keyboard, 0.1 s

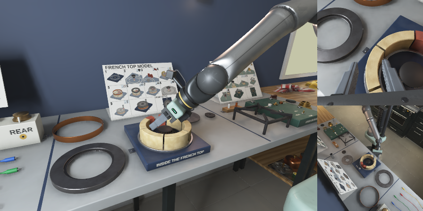R -4 245 508, -65 70 28, 39 0 92, 39. Base. Camera 1236, 0 34 94, 100 -1 0

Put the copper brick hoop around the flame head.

B 0 4 0.0
